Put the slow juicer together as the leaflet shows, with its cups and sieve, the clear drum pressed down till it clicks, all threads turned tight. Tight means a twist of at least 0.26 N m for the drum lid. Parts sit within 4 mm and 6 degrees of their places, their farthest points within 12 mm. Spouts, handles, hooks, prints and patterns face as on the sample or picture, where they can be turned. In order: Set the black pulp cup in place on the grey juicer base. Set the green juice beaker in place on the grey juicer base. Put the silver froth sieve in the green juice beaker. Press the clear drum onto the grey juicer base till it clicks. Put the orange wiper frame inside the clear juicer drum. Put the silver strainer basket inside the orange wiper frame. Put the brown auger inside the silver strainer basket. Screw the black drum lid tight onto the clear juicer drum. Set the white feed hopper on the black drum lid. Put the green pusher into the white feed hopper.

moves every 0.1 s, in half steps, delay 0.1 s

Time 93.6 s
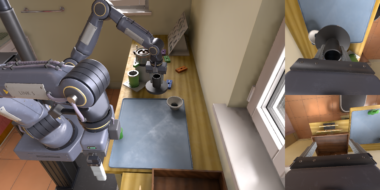C540 R471611322500600501507499600110e397565346 L511670483502600508401500515049e445573502

L482450579501460502500
L481450582500460500500
L481454582500462500500e465488527
L483456581500462500500
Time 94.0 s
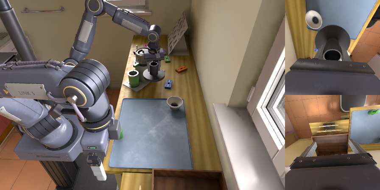C540 R471611322500600501507499600110e397565346 L508660499499600508401500487049e437570507

L481458585500460500500
L480460586500460500500
L481464588500462500500
L481470594501462502500
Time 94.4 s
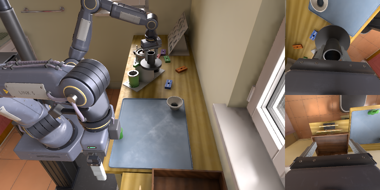C540 R471611322500600501507499600110e397565346 L504651517496600507409500459049e432569510

L479478598501462502500
L477486599502462499500
L477494599502462499500
L477500605500460500500
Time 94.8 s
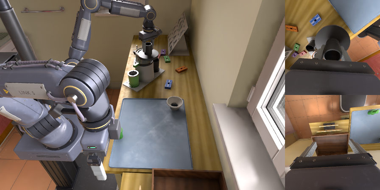C540 R471611322500600501507499600110e397565346 L500648538494600507424500435049e430569514

L478510603500462500500
L477518605500462500500
L479524601502464499500
L481528591502470499500
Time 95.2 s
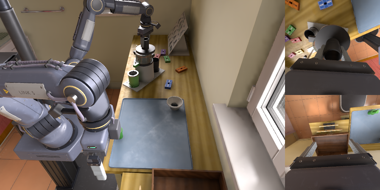C540 R471611322500600500507500600110e397565346 L496652560493600504445499417049e435574519

L484526567503482500500
L488522542501492502500
L494512518500498500500
hold
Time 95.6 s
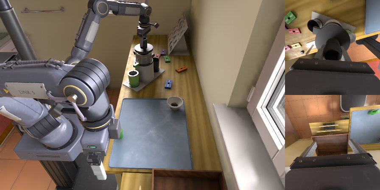C540 R471611323500600500507500600110e397565346 L494657570492600504452500412049e438578523

hold
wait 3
L497498497
hold
hold
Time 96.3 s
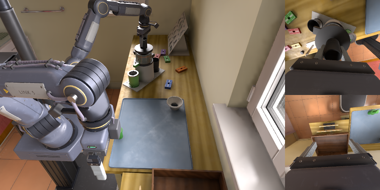C540 R471611322500600500507500600110e397565346 L494657570492600504452500412049e438577522

L499498498
hold
L499500498
L496508498
L494518500
L494522500
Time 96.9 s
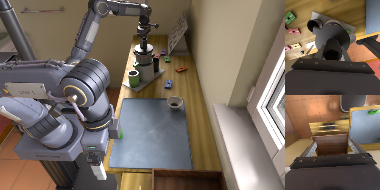C540 R471611322500600500507500600110e397565346 L494658570492600504452500412049e438578523

L497520500e499504508
L497516500e498504507
L497514500
L499508498500500497500
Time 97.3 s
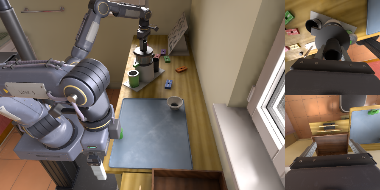C540 R471611322500600500507500600110e397565346 L493662570492600504452500412049e438578524

L499506498502504499500
L499506498502520499500
L500506500502542499500
L500506500502568499500
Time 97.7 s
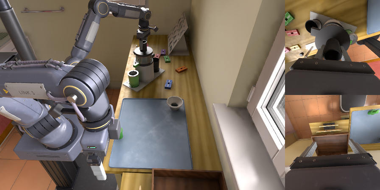C540 R471611322500600500507500600110e397565346 L493663570493600505444500417049e437578524

L500506500502588499500
L500506500502598499500
L500506500502600499500
L502506499502598499500
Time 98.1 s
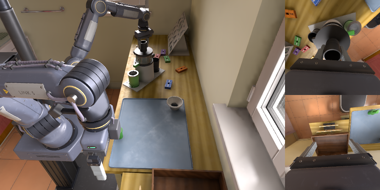C540 R471611322500600500507500600110e397565346 L494663570497600508406500466049e433577525

L502504499502600499500
L502504499502602499500
L502504499502602499500
L500504497502602499500
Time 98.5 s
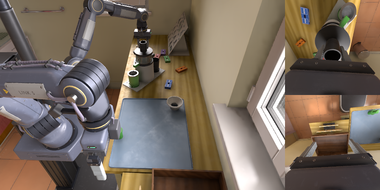C540 R471611322500600500507500600110e397565346 L494663570503600508406500534049e430576527

L500504497500604497500
L500504497500602497500e480506520
L500502497500602497500
L499502496500600497500
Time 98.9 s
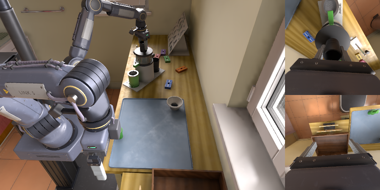C540 R471611322500600500507500600110e397565346 L494663570507600504453500588049e426577531

L499502496500598497500
L499502496500600497500
L499502496499600498500
L497502497499582498500
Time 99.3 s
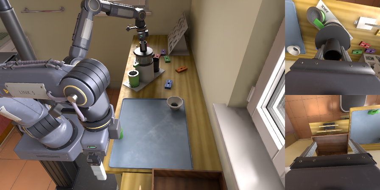C540 R471611322500600500507500600110e397565346 L494663569508600498522500598049e425579534

L497500497499560498500
L499500498499536498500
hold
hold
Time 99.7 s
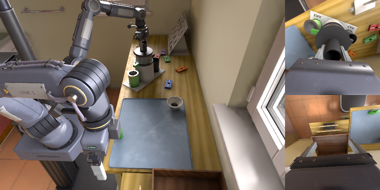C540 R471611322500600500507500600110e397565346 L494663569508600496550500587049e425580535

hold
L499500498500516500540
L499500498500514500540
L499500498500514500540
L499500498500514500540
L497500500500512500540
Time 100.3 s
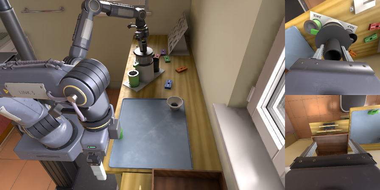C540 R471611322500600500507500600110e397565346 L495664569508600495553500585070e425581535

L497500500500506500540
hold
hold
hold
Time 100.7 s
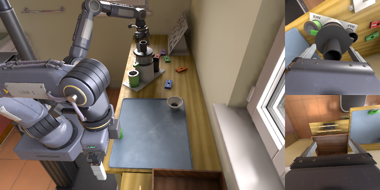C540 R471611322500600500507500600110e397565346 L495664569507600495555500583110e425581535

L497498500
L497482500
L497454500
L499432496
L501420492
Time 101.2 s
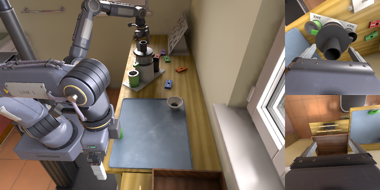C540 R471611323500600500507500600110e397565346 L494658569507600495555500583110e424579534

L510430475500498500500
L525448452500496500500
L538474428501492502500
L545500411500490503500
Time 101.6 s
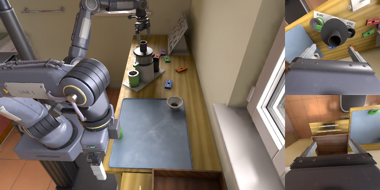C540 R471611322500600500507500600110e397565346 L498645562508600495554500584110e425576530

L549524404500488503500e528504492
L548542408500488503500
L546554413501488502500
L543562415501488502500
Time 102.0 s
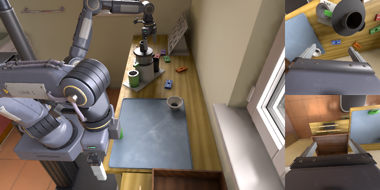C540 R471611322500600500507500600110e397565346 L509651543506600496546501589110e431577528

L541564419500488503500
L541568419500486503500
L540568423501486502500
L538570422501488502500
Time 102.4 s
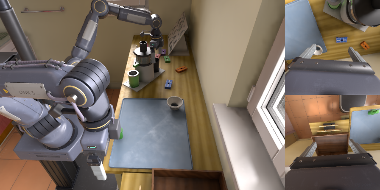C540 R471611322500600500507500600110e397565346 L518665526504600498537501593110e443582525

L540572423501488502500
L541572422500486500500
L541572422500486500500
L538572425501488502500
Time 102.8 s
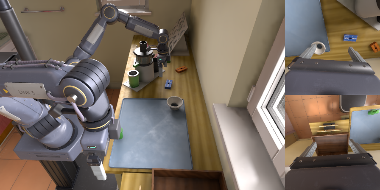C540 R471611322500600500507500600110e397565346 L527681510503600499528501596110e456590519

L538572425501488502500
L538574425501488502500
L538572430501488502500
L535574433501490502500e554570456
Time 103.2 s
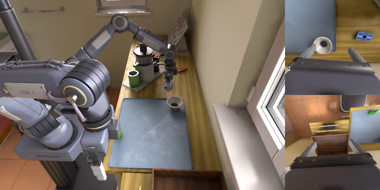C540 R471611322500600500507500600110e397565346 L535696494501600500520500598110e469602509

L528564444500492500500
L520548462
L510524481
L502510493500500500500
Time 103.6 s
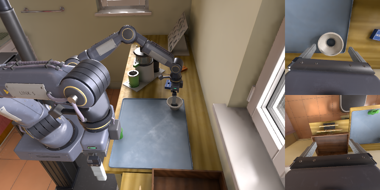C540 R471611322500600500507500600110e397565346 L541709484500600500515500599110e475611503

hold
hold
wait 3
L498500504
hold
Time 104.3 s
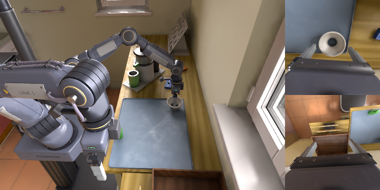C540 R471611322500600500507500600110e397565346 L541709483500600500515500599110e476612503

L498498501
hold
hold
L499520498
L500540497
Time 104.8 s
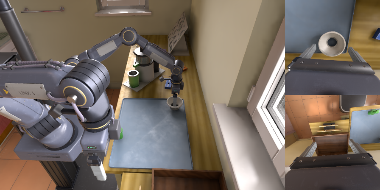C540 R471611322500600501507500600110e397565346 L541709483500600500515500599110e476612503

L500546497
L500534500
L498520501499500498500
hold
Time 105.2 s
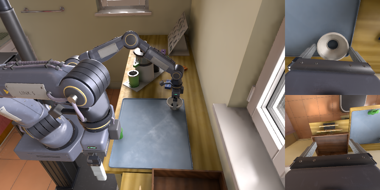C540 R471611322500600500507500600110e397565346 L541718483500600500515500599110e478617502

hold
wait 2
L497498500500500500460
L497498500500500500460
L498498501500500500460
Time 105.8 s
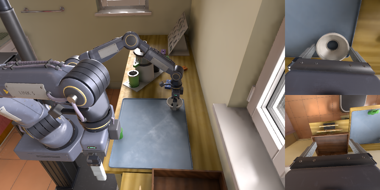C540 R471611322500600500507500600110e397565346 L541718483500600500515500599110e478617502

hold
L498498501500500500460
L497498500500500500490
L497494503500500500490
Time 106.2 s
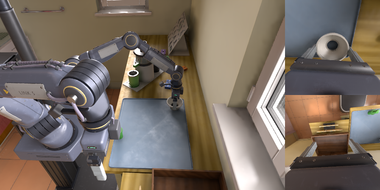C540 R471611322500600500507500600110e397565346 L541718483500600500515500599101e478617502

L494474508500500500490
L487452519
L477432538
L469420556500498500500
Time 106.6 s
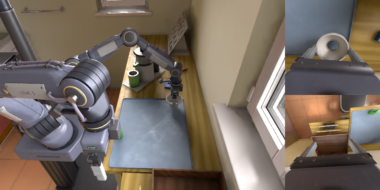C540 R471611322500600501507499600110e397565346 L539710487500600500515500599101e474610506

L463418567
L461418568
L460420567
L461420568
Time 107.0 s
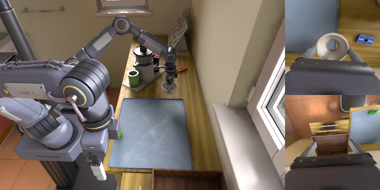C540 R471611322500600501507500600110e397565346 L531693501500600500514500599101e463597514

L460420569500498500500
L460420569
L460420569
L460424569e447466527
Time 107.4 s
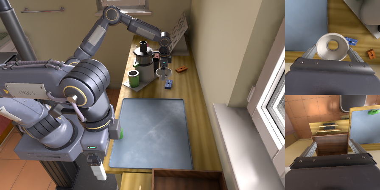C540 R471611322500600500507500600110e397566346 L523676515501600500513500599101e451586520

L460422569501498502500e447470525
L460424569e451472516
L460422569500498500500
L460424569
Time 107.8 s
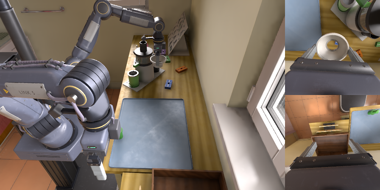C540 R471611322500600500507500600110e397565346 L515660530500600500512500599101e440580524

L459422572
L459424572
L458426574
L456432575500498500500
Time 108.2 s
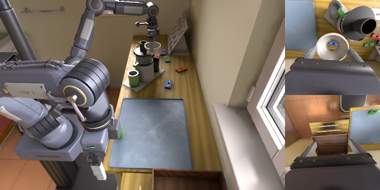C540 R471611322500600500507500600110e397565346 L507645545500600500512500599101e431576525

L453440580
L452454582
L453476580
L459500572501498502500
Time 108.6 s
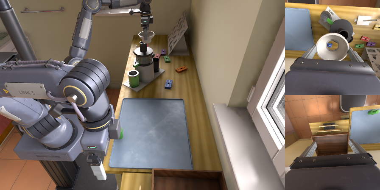C540 R471611322500600500507500600110e397565346 L497635562501600499511500599101e427575527

L472520550
L484526530
L492518512
hold
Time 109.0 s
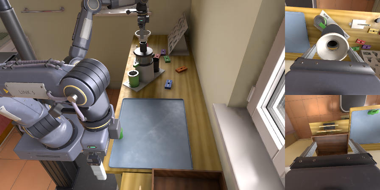C540 R471611323500600500507500600110e397565346 L494640570500600500510500599101e426576530

hold
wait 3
L497498497
hold
hold
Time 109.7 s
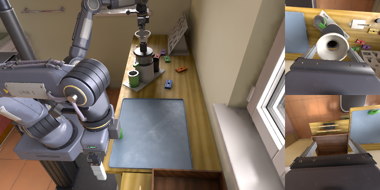C540 R471611322500600500507500600110e397565346 L494640569500600500510500599101e426576529

hold
L497510500
L497522500
L497528500499500498500
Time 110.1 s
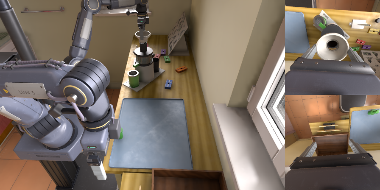C540 R471611322500600500507500600110e397565346 L494642569500600500510500599101e426576530

L497524500
L497520500
L497514500
L497508500
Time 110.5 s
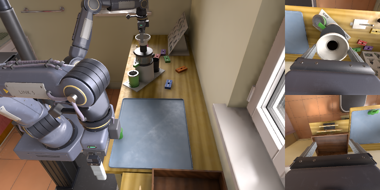C540 R471611322500600500507500600110e397565346 L494647569500600500510500599101e426577530

hold
hold
hold
L499500498500500500510
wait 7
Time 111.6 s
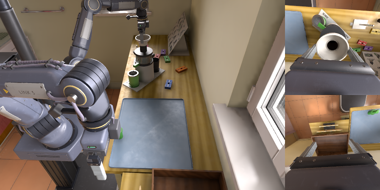C540 R471611322500600500507500600110e397565346 L494647569500600500510500599101e426577530

hold
hold
L497484500
L497462497
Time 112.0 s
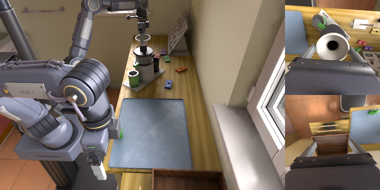C540 R471611322500600500507500600110e397565346 L494646569500600500510500599110e426577530

L503450482
L510458457
L517468427
L521478405
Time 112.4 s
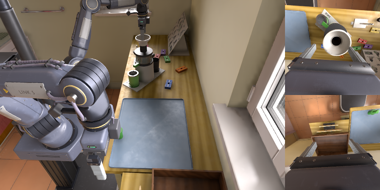C540 R471611323500600500507500600110e397565346 L496638561501600500511500599110e425574527

L522486391
L520494385
L515504386
L510512386
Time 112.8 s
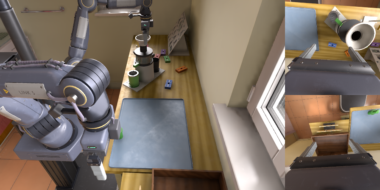C540 R471611322500600500507500600110e397565346 L501637537501600500510500599110e424570521

L504520388
L495530390e499496490
L488538394
L482546399
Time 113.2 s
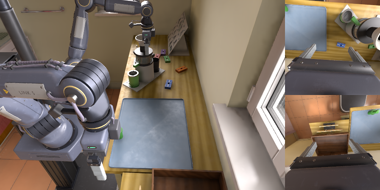C540 R471611322500600500507500600110e397565346 L500643515500600500510500599110e423569518

L476552399
L469558403500498500500
L463560405
L460558411
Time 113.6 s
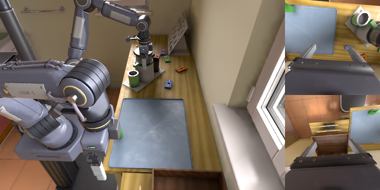C540 R471611322500600500507500600110e397565346 L495655494500600501509499600110e424568515

L457558413
L452556414
L450556411
L450552411
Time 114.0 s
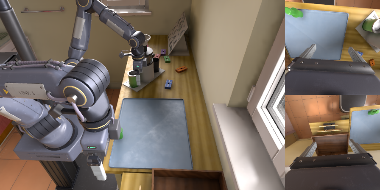C540 R471611322500600500507500600110e397565346 L485667475501600501509499600110e429568512

L446552410
L444550411
L445546412e548512464
L443546409
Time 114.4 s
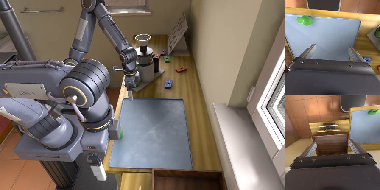C540 R471611322500600500507500600110e397565346 L474678456500600501510499600110e438570505

L444544411
L441544408
L443542412498498501500
L446540420
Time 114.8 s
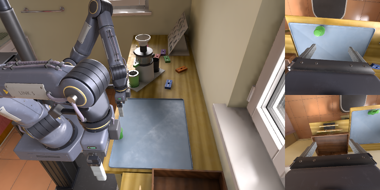C540 R471611322500600500507500600110e397565346 L462687437500600501509499600110e448573490

L455536433
L467530452499500498500
L481520474
hold
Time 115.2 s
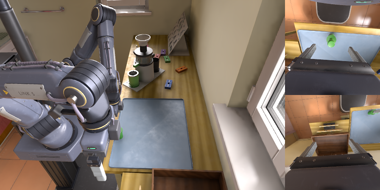C540 R471611322500600501507499600110e397565346 L455694426500600501509499600110e451575477

L497500500
hold
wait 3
L501500504
hold
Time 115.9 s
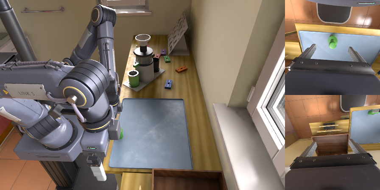C540 R471611322500600501507499600110e397565346 L455694426500600500509500600110e451575476

hold
hold
L500518503500500500460
L500536503500500500460
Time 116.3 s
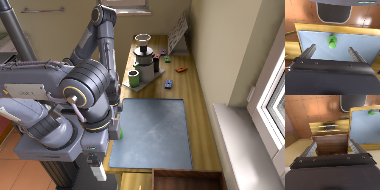C540 R471611322500600501507499600110e397565346 L456694426500600500509500600110e452576476

L500550503500500500460e529528472
L498550501498500501460e528528471
L498540501498500501460e519522473
L498528501499500498472e510514478
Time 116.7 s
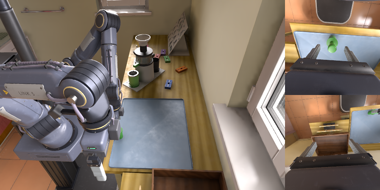C540 R471611322500600501507499600110e397565346 L456705426499600500509500600070e457581470

L497514503
hold
L498500501500500500500
hold
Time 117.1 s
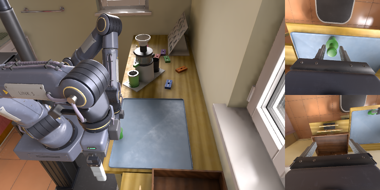C540 R471611322500600501507499600110e397565346 L456707427500600500509500600046e458582468

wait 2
L498498501500500500460
L498498501500500500460
L500498503500500500460
hold
